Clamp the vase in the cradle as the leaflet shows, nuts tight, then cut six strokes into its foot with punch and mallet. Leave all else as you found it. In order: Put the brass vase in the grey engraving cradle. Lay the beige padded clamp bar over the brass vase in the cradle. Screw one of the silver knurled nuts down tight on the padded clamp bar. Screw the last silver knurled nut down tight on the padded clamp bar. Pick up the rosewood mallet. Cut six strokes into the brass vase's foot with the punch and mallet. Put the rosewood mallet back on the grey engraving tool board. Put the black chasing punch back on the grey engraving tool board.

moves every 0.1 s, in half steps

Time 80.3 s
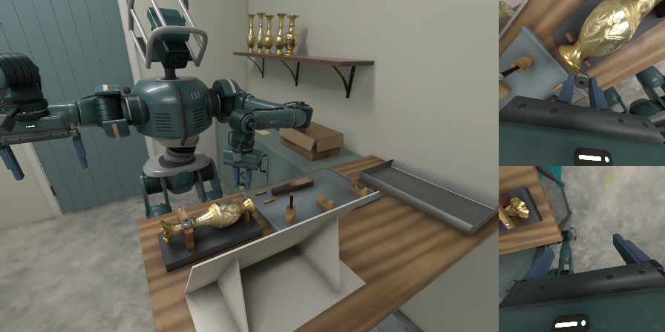C527 R389565368500600500412500453110e326541395 L495600409501600501405501532027e548556464

L402480446499462502500e440486409
L403480444500462500500
L403476444498462499500
L404480447499462502500
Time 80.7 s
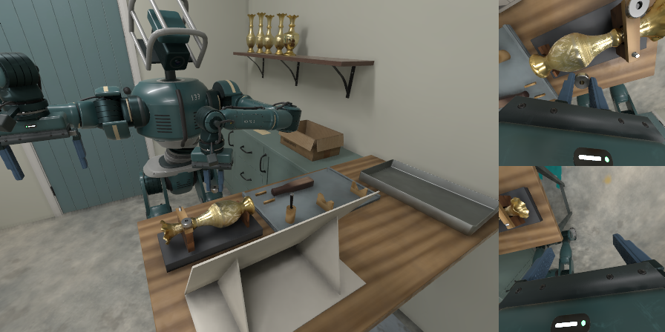C527 R389565368501600500412500453110e326542395 L474596398501600501400501505027e534553446

L403480444499462502500
L407480447499464502500
L419484454498468499500
L437486464497476500500
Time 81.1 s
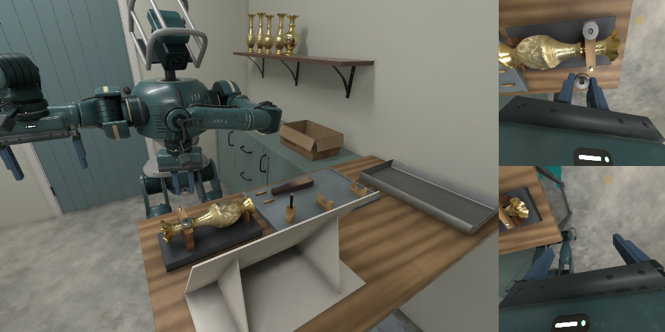C527 R389565368500600500412500453110e326542395 L456592388501600501402501480027e516550433

L465492479499486502500
L488498493
hold
hold
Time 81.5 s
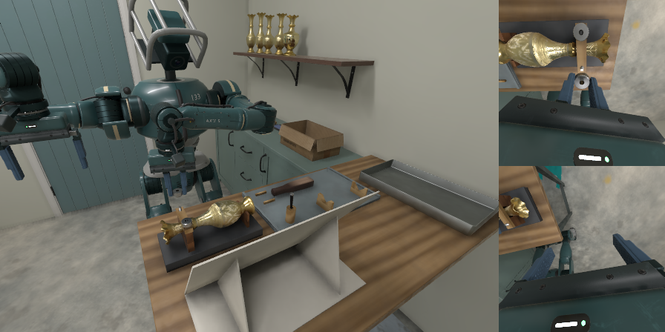C527 R389565368501600500412500453110e326542395 L453592387500600500403500476027e511550431

L500520500
L500540500
L500546500498500499500e504516501
L500540500
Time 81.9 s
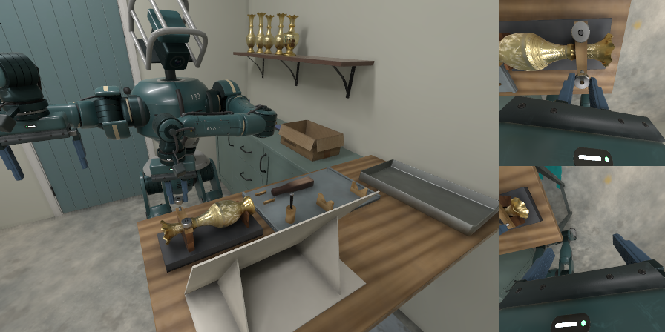C527 R389565368501600500412500453110e326542395 L453599386501600500403500476027e512553431

L500532500
L502526501
L500514500
hold
